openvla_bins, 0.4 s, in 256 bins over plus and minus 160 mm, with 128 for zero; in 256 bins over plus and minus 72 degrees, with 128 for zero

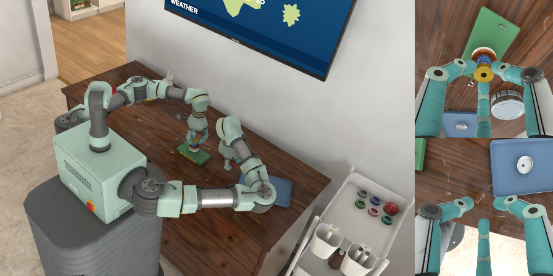R 101 98 1525, 10 58 81, 64 59 -50, 33, tips 0 -25 147, 21 12 146, -21 12 146. L -58 9 1712, -12 76 64, -30 -65 70, 24, tips 0 20 146, 18 -10 146, -17 -10 147. Base. Camera 1216, 12 -75 -65

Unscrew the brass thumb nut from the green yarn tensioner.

128 128 128 128 128 128 61 128 128 128 128 128 128 128 128 128 128 128 128 138 65 74 16 128 128 128 128 128 129 128 128 128 128 128 128
